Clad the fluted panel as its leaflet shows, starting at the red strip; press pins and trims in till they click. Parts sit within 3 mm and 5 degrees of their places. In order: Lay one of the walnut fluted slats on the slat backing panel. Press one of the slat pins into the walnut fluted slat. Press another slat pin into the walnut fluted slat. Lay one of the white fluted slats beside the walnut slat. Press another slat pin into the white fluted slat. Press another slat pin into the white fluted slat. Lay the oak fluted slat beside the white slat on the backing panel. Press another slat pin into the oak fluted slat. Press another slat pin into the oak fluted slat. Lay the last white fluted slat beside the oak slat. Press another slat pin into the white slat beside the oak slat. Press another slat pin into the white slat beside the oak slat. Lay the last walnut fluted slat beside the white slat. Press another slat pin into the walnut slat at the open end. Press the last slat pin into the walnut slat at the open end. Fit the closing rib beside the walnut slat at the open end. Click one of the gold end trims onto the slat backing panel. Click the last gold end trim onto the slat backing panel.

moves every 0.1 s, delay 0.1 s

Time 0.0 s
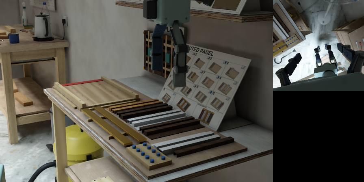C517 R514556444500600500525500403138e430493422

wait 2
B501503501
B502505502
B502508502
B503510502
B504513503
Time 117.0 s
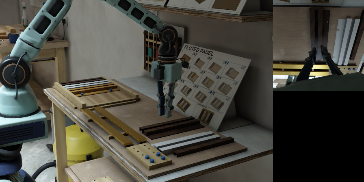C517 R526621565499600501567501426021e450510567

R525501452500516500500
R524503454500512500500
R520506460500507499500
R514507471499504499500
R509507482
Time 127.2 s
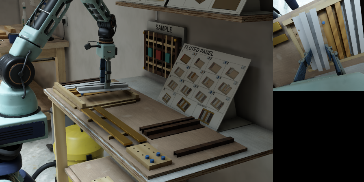C517 R461620666496600499458499591053e437509594

R486504522499492500500
R491505514
R497502505
R500501501
hold
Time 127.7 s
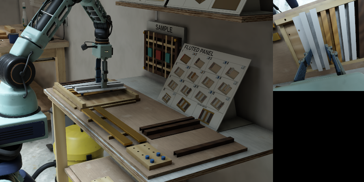C517 R456622674496600498450500587053e438513600

R500500500
hold
hold
R500500500
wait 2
R500502499
R499505499
R499507499
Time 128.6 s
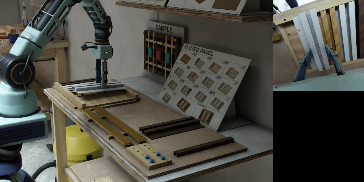C517 R456623674496600498450500587053e438513600

R500506500
R501505500
R502504501
R501505501
R500506501501500499500
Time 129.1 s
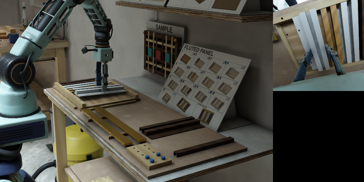C517 R456626674495600498450500587053e439515602

R500507500502500497500
R500506499502500497500
R499505500501500498500
R499503501
R499502501
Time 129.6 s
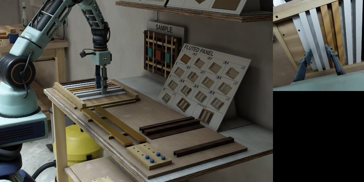C517 R456630674500600500450499587053e438514601

R500501500
hold
hold
R500501500500500500510
R500501500500500500504
hold
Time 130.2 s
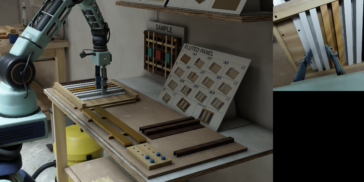C517 R456630674500600500450499587053e438514602

hold
R500498500
R500494500
R500489500
R500485500
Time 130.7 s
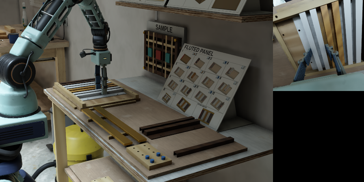C517 R456629674500600500450499587057e438513601

R502484493500500500463
R506485479
R510488465500503500500
R514493454500506500500
R515498450500509500500
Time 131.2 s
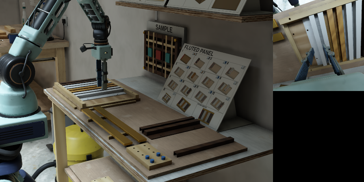C517 R459621663500600501452499588026e434505590

R516500448499513500500
R516499448499515501500
R516500448499516501500
R516500449500516500500
R516500449499516500500
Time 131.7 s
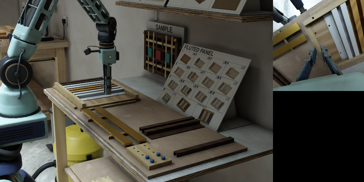C517 R467621635500600501476499597020e427498575

R515499448499516500500
R515500449499516500500
R516500448499516500500
R516500449499516500500
R516500447499516500500
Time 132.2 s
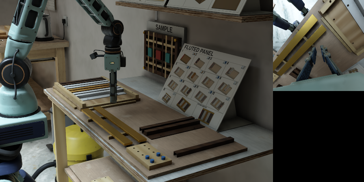C517 R476621607500600501507499600020e421494566

R515500448500515500500
R516500448499516500500
R516500448499516500500
R516500448499516500500
R516500447499516500500
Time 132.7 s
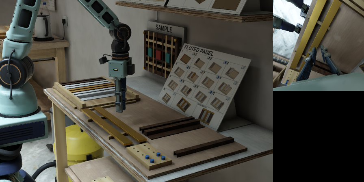C517 R484621579500600501536499593020e420494559

R516500449499516500500
R516500449499516500500
R516500449499516500500
R515500448499516500500
R515500448499516499500
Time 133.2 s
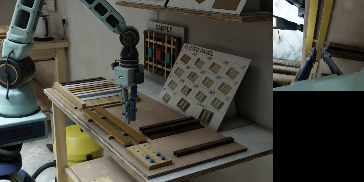C517 R492621551500600501562500578020e425496553

R516500447499516499500
R516501448499516500500
R516502449499515500500
R515505451499513500500
R514511454500511500500
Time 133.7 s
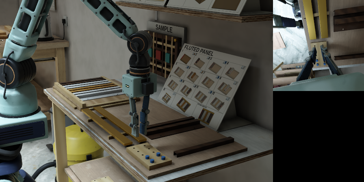C517 R501621523500600500582500557020e435501544

R511516464500507499500e520514487
R507520475499504499500e517512491
R504518487
R502514495
R501508499
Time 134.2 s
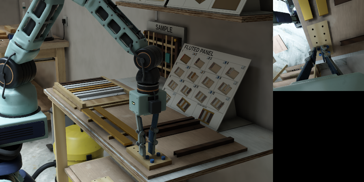C517 R505630508500600500587500549020e443507538

hold
R500501501
hold
R500500500500500500480
hold
